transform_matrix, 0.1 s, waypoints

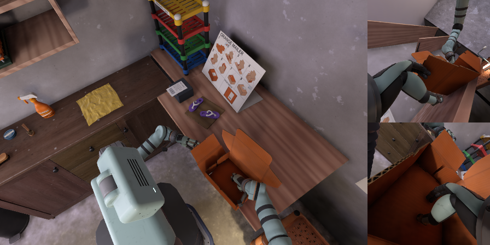R 438 -42 834, 0 0 -100, 9 100 0, 42, tips 13 13 104, 18 68 105, 3 68 105. L 372 214 898, 46 -69 -56, -30 47 -83, 55, tips 13 -6 105, 18 -73 105, 3 -73 105. Base. Camera 157 -247 1941, 20 51 -84, 84 -53 -12
right matrix: -0.996 0.089 0.000 0.438 0.089 0.996 0.001 -0.042 0.000 0.001 -1.000 0.834; gripper: 0.042; thumb: 0.013 0.013 0.104; index: 0.018 0.068 0.105; middle: 0.003 0.068 0.105
left matrix: -0.833 -0.305 0.463 0.372 -0.554 0.472 -0.686 0.214 -0.009 -0.827 -0.561 0.898; gripper: 0.055; thumb: 0.013 -0.006 0.105; index: 0.018 -0.073 0.105; middle: 0.003 -0.073 0.105
base: 0.000 0.000 0.000

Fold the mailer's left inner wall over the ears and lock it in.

right matrix: -0.996 0.088 -0.005 0.438 0.088 0.996 -0.018 -0.044 0.003 -0.019 -1.000 0.823; gripper: 0.048; thumb: 0.013 0.010 0.105; index: 0.018 0.069 0.105; middle: 0.004 0.070 0.105
left matrix: -0.873 -0.281 0.399 0.379 -0.488 0.517 -0.704 0.197 -0.009 -0.809 -0.588 0.913; middle: 0.003 -0.074 0.105
